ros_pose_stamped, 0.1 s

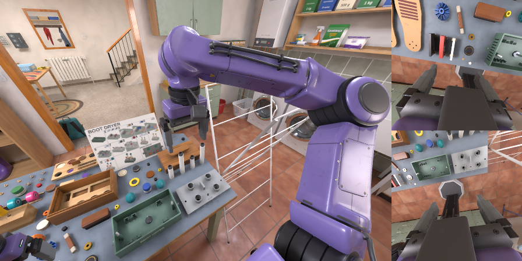R 389 -169 494, 0 0 -100, 0 -100 0, 94. L 424 315 223, 0 0 -100, 1 -100 0, 92. Base. Camera 125 -44 743, 69 -41 -59, -50 -86 0
right_pose: {position: {x: 0.3890, y: -0.1692, z: 0.4941}, orientation: {x: -1.000, y: -0.001, z: -0.001, w: 0.001}}
right_gripper: {position: 0.0940}
left_pose: {position: {x: 0.4241, y: 0.3147, z: 0.2235}, orientation: {x: -1.000, y: -0.007, z: 0.002, w: 0.000}}
left_gripper: {position: 0.0919}
base: {forward: 0.0000, left: 0.0000, turn_left: 0.000}

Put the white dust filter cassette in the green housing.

right_pose: {position: {x: 0.3892, y: -0.1692, z: 0.4940}, orientation: {x: -1.000, y: -0.001, z: 0.000, w: 0.001}}
left_pose: {position: {x: 0.4338, y: 0.3311, z: 0.1894}, orientation: {x: -1.000, y: -0.007, z: 0.002, w: 0.000}}
left_gripper: {position: 0.0519}
